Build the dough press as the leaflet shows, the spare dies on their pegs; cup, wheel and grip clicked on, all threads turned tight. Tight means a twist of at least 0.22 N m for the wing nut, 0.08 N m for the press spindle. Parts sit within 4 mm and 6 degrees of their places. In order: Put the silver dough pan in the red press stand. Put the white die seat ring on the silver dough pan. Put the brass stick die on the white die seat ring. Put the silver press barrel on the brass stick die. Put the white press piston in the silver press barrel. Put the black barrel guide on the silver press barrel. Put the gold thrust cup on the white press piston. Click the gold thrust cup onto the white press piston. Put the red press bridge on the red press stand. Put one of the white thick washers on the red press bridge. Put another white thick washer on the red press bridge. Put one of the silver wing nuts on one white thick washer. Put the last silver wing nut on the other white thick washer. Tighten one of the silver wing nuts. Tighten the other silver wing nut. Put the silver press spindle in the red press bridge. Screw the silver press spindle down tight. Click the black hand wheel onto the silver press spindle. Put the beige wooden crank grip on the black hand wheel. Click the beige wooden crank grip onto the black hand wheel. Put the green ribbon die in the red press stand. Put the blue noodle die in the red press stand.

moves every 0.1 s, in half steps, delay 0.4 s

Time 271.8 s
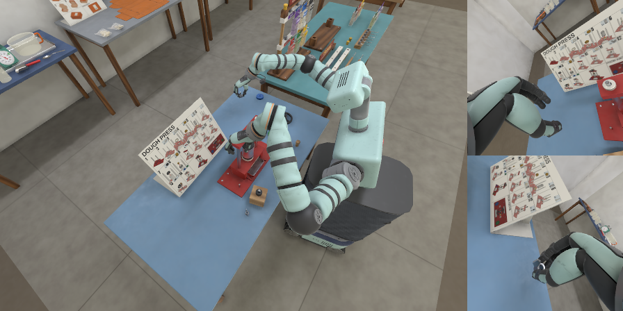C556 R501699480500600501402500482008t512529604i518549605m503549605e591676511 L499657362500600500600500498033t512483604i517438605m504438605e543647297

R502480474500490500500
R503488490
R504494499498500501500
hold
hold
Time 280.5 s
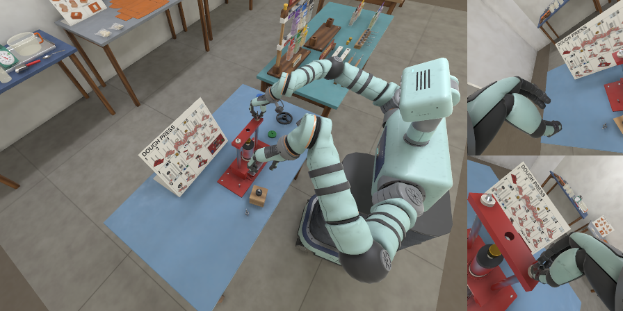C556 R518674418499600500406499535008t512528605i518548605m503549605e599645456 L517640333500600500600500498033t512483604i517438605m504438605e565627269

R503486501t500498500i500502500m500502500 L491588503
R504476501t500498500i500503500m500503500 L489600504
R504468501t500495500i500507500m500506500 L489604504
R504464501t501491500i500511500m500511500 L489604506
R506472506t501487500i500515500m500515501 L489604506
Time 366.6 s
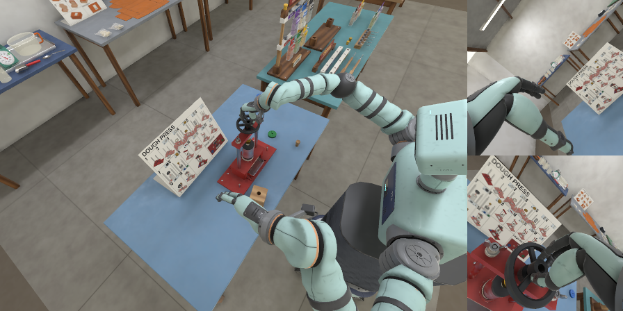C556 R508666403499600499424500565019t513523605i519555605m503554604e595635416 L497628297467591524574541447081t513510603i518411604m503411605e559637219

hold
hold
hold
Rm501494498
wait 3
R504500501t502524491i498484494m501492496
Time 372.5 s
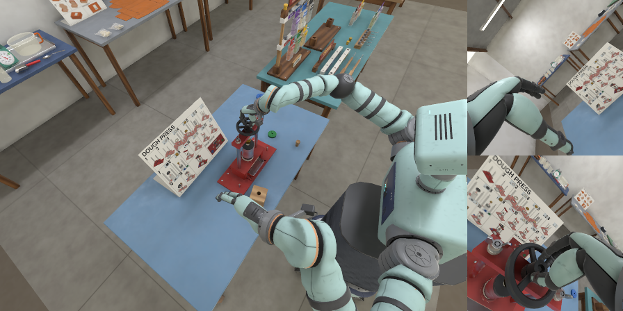C556 R507669403499600498424500565020t513523604i517555605m503556605e595636417 L497628297467591524574541447081t513510603i518411604m503411605e560637219

R504494501
R504484501t500499500i499502500m500502500
R504474501t500498500i499502500m500502500
R506472500500498500500t500496500i500504500m500504500
R511474501t500491500i500508500m500509500
R528474503500496500500i500508500
R548474505500494500500m501505500
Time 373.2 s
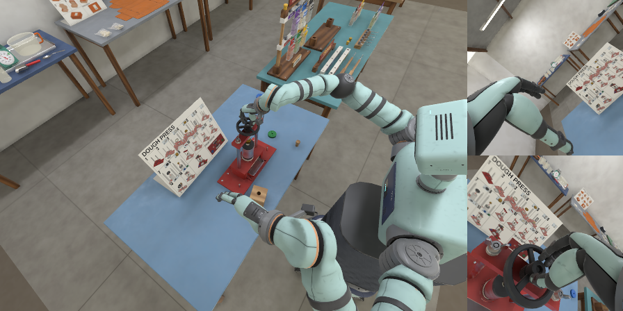C556 R507667403499600498424500565024t513521605i518558606m503557605e595636416 L497628297467591524574541447081t513510603i518411604m503411605e560637219

R575478508500490500500
R595488512500488500500
R602510520501488497500
R599532525501488497500
R591550531499488498500
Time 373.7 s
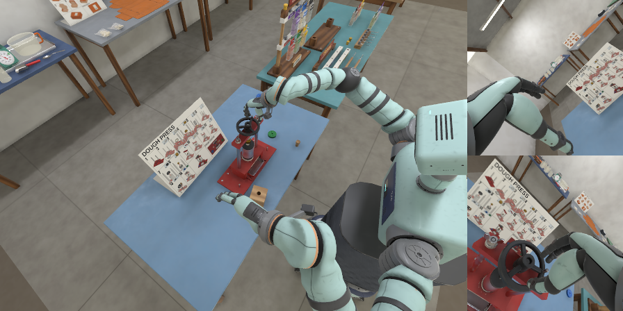C556 R515661403499600499422500562041t513513605i517567606m503566605e600632420 L497628297467591524574541447081t513510603i518411604m503411605e559637219

R581566534499488496500
R573576534499490496500
R567580534499490498500
R561584536499490498500
R559584537499492498500
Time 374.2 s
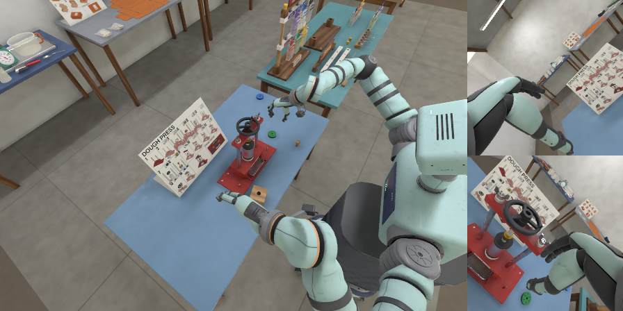C556 R541669410498600500415499552042t513512605i517567606m504566605e621633439 L497628297467591524574541447081t513510603i518411604m503411605e559637219

R556586536499492498500
R555586536499492498500
R555584536500492500500
R554584535500494500500e553514505
R554586535502494499500
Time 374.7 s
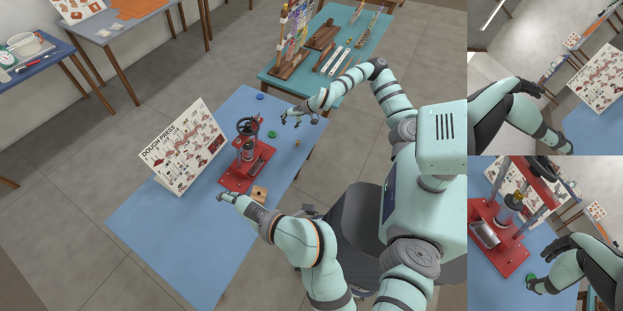C556 R558693420499600500410500545042t513512605i517567606m504566605e641644450 L497628297467591524574541447081t513510603i518411604m503411605e559637219

R551586531502492499500
R543578526500494500500
R534566520500496500500
R521546512500496500500
R510526505
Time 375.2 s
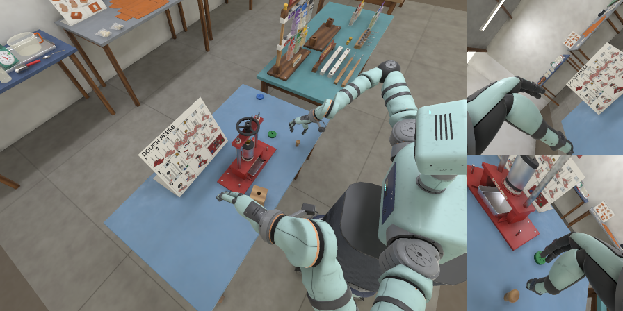C556 R573718430500600500407500538042t513512605i517567606m504566605e657650453 L497628297467591524574541447081t513510603i518411604m503411605e559638220

R504512501
hold
hold
hold
hold
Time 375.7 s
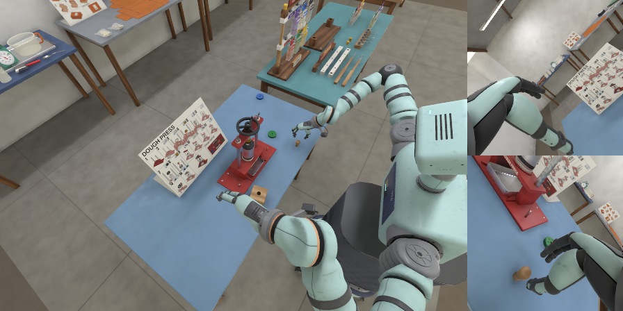C556 R579732434500600500406500534042t513512605i517567606m504566605e662654453 L497628297467591524574541447081t513510603i518411604m503411605e559638220

R499496498
R497496497
hold
hold
hold
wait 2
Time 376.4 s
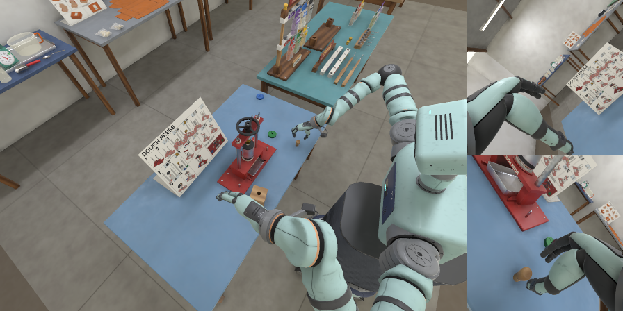C556 R578732433500600500406500535042t513512605i517567606m504566605e661655453 L497628297467591524574541447081t513510603i518411604m503411605e559638220

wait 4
R502524499t500507500i500494500m500495500
R500548500
R501546502i500494500m500495500
R503534501500498500500t500505500i500493500m500495500
R502522499t500505500i500493500m500495500
R502512499i500493500m500494500
R502504499t500505500i500492500m500494500
Rt500500499i500498500m500494500
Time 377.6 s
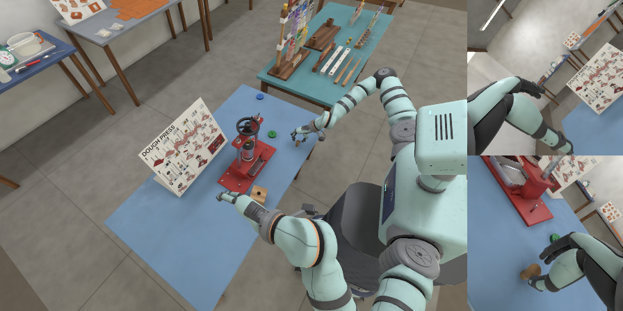C556 R578740433500600500406500535031t513518605i517561606m504562605e659659454 L497628297467591524574541447081t513510603i518411604m503411605e559638220

Ri500499499m500494500
Rt500503499i500494498m500499499
Rt501511498i500491498m500499499
Rt501516496i500489497m500498498
hold
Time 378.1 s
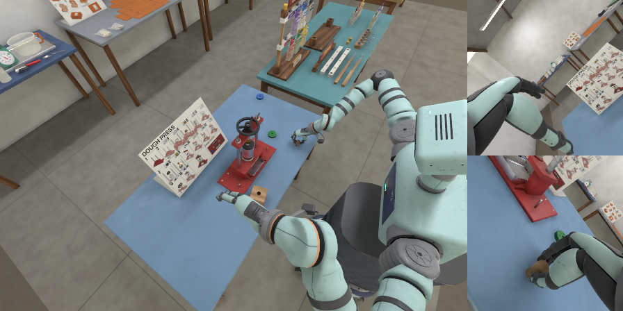C556 R578744434500600500406500534020t513522605i517554607m504554606e658662454 L498628297467591524574541447081t513510603i518411604m503411605e559638220

Rt501514497
Rm500496499
Rt502513497
hold
hold
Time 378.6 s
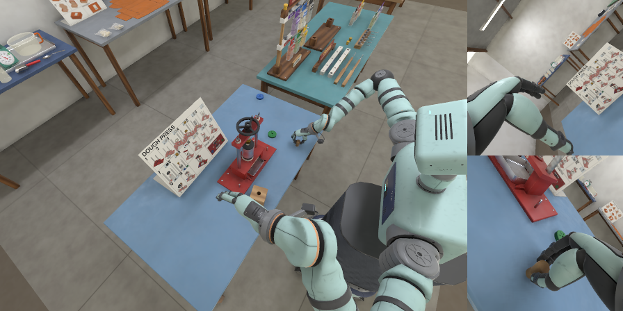C556 R578744434500600500406500534017t512523604i518552606m504553605e658662454 L497628297467591524574541447081t513510603i518411604m503411605e559638220

hold
Rt502514496i499489497m500496498
Rt502515496
Ri499489496
hold
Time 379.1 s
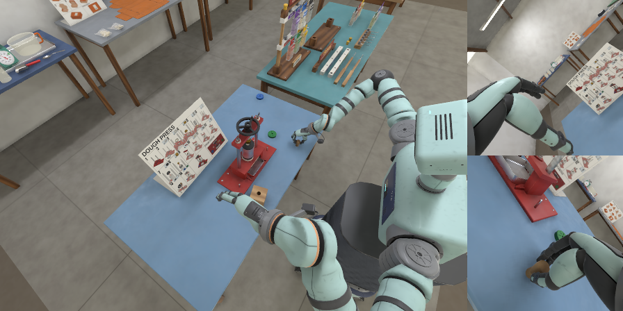C556 R578744434500600500406500534017t512523605i518552606m503553605e658662454 L497628297467591524574541447081t513510603i518411604m503411605e559638220

hold
Rt502516495i499489496
Ri499488496
hold
hold
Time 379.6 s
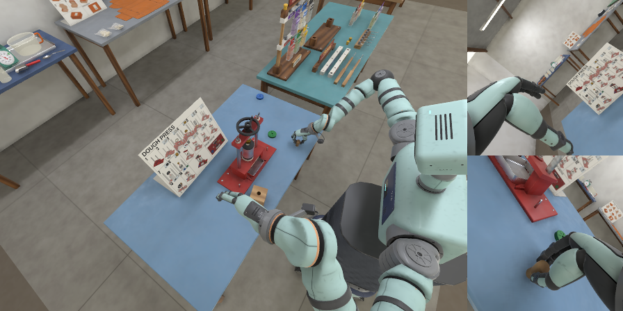C556 R578744434500600500406500534016t512523605i518551606m503552605e658662454 L497628297467591524574541447081t513510603i518411604m503411605e559638220

Rt503517495m501495498
Ri499487495
hold
Rm500495498
hold
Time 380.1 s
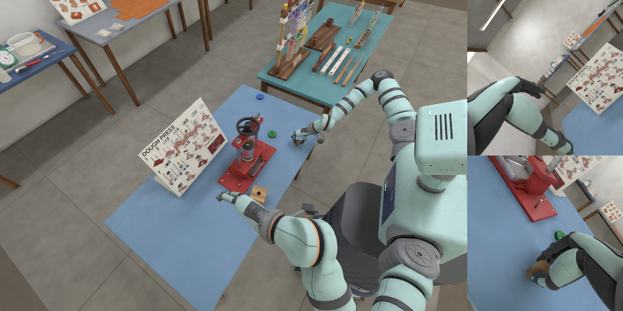C556 R578744434500600500406500534016t512523604i518552606m503553605e658662454 L497628297467591524574541447081t513510603i518411604m503411605e559638220

hold
hold
R502486499
R502470499
R501448497
R499430498
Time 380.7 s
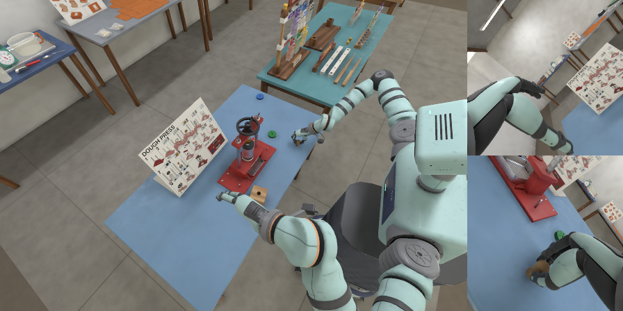C556 R578744434500600500406500534016t513523604i518552606m504552605e658662454 L497628297467591524574541447081t513510603i518411604m503411605e559638220

R486418496
R470412491
R454410490
R445406487e461478496
R442404486e456474496
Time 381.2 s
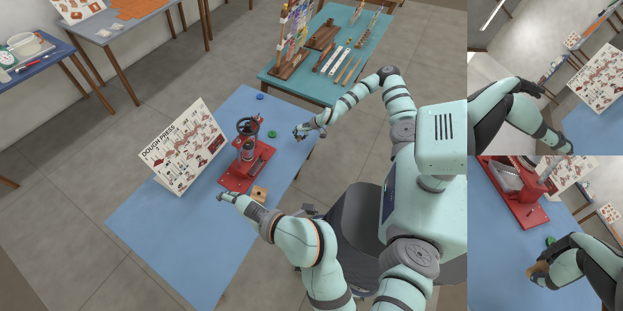C556 R577732433500600500406500534016t513523604i518552606m504552605e661656453 L498628297467591524574541447081t513510603i518411604m503411605e559638220

R445404487
R447406486
R445404487
R445404487
R445404487
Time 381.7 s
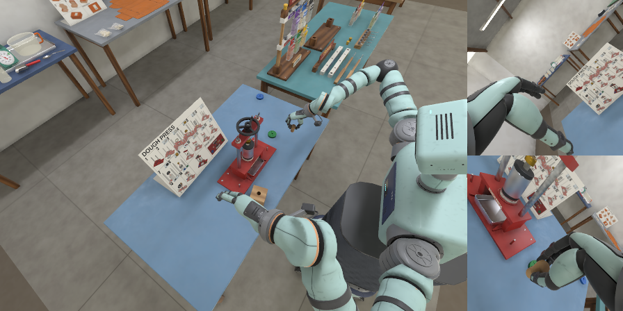C556 R563706431500600500406500534016t513523604i518552606m504552605e654649452 L497628297467591524574541447081t513510603i518411604m503411605e559637220

R442406484
R441408482
R436412479
R432418474
R424428469
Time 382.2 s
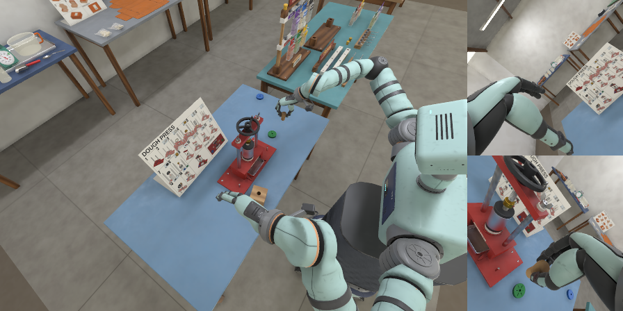C556 R547680427500600500406501534016t513523604i518552606m504552605e640642449 L497628297467591524574541447081t513510603i518411604m503411605e559637219

R419442466
R423464465
R432482466
R452496476
R474506486
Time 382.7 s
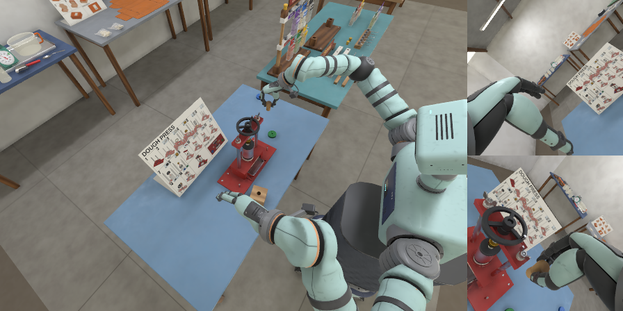C556 R527658420501600499406501534016t513523604i518552606m504552605e619635439 L497628297467591524574541447081t513510603i518411604m503411605e559637219

R490512495
R501512502
R503508503
R503504501
hold
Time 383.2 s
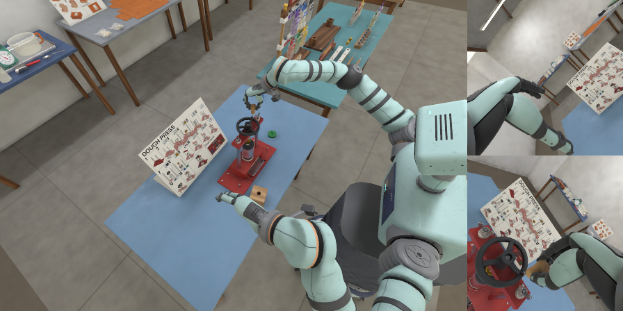C556 R512656413501600500406501534016t513523604i518552606m504552605e604634426 L497628297467591524574541447081t513510603i518411604m503411605e559637219

hold
R504498501
hold
hold
hold
hold
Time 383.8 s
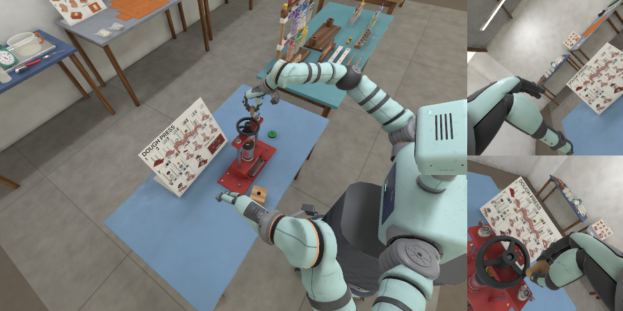C556 R512658413500600500406500534016t513523604i518552606m504552605e603635426 L497628297467591524574541447081t513510603i518411604m503411605e559637219

hold
R504498501
R505498503
hold
R504496501
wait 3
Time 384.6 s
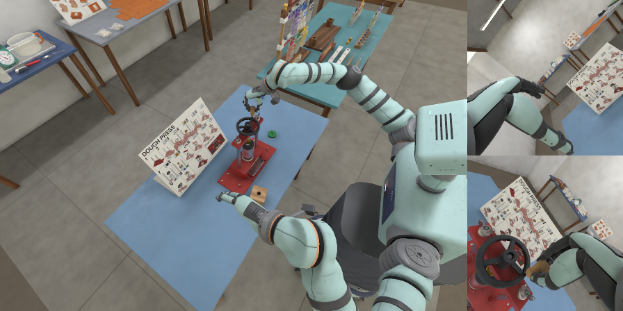C556 R512659413500600500406500534016t513523604i518552606m504552605e604635426 L497628297467591524574541447081t513510603i518411604m503411605e559637219

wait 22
R502502499
R500504500498502501500
R500504500
R503504501
R504504501
R504504501e500500500
R504502501
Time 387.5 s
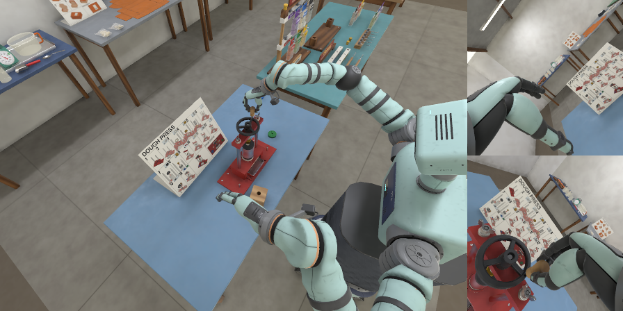C556 R512659413500600499406500535016t513523604i518552606m504552605e603635426 L497628297467591524574541447081t513510603i518411604m503411605e559637219

R504502501
hold
hold
hold
hold
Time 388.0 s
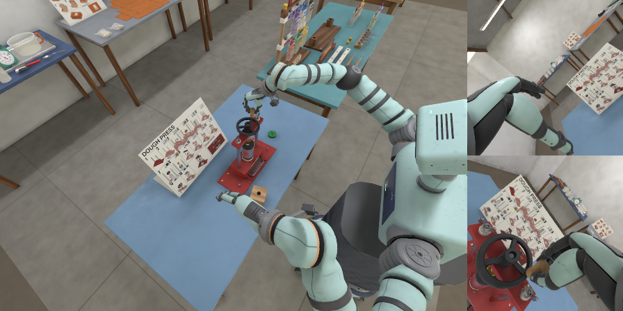C556 R512661413500600499406500535016t513523604i518552606m504552605e604635427 L497628297467591524574541447081t513510603i518411604m503411605e560637219

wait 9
R502500499
R502504499
R504504501
R504504501
R504504501
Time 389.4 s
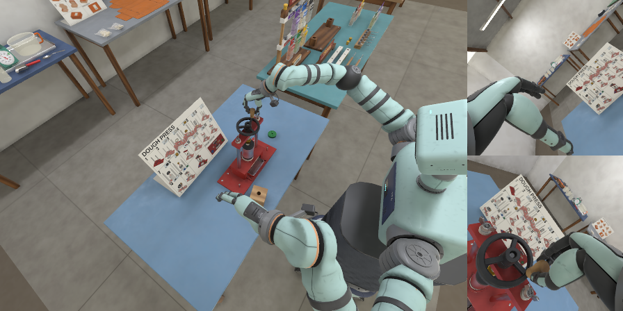C556 R512662413500600499406500535016t513523604i518552606m504552605e604635427 L497628297467591524574541447081t513510603i518411604m503411605e560637219

R503504501
hold
hold
Rt502518494
hold
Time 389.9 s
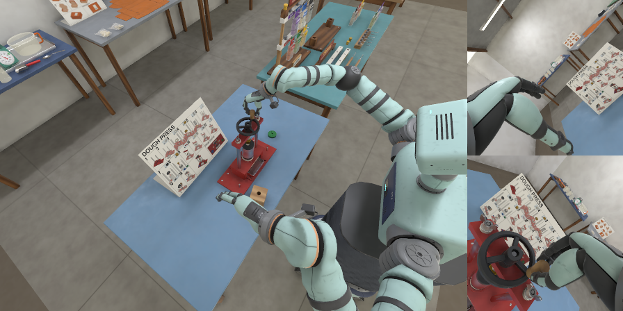C556 R512664413500600499406500535016t513523604i518552606m504552605e604636427 L497628297467591524574541447081t513510603i518411604m503411605e559637219

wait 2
Rt501509498i499493498m500498499
R504498501t500500501i500499500m500499500
Rt500499500i500501500m500501500
Rt500499500i500502500m500502500
Rt500498500i500502500m500503500
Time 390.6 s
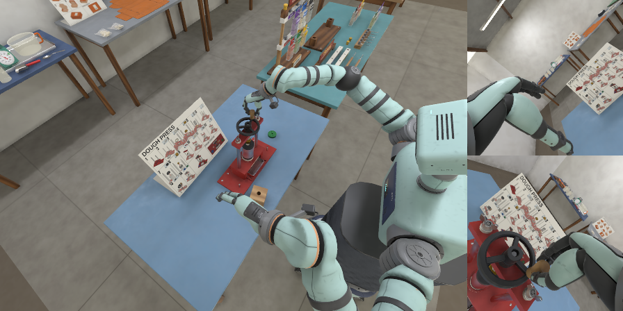C556 R512664413500600499406500535016t513524604i518552606m504552605e604637427 L497628297467591524574541447081t513510603i518411604m503411605e559637219

Rt500498500i500503500m500503500
Rt500495499i500508499m500506500
Rt500497499i500507499
Ri500505500
Ri500501500
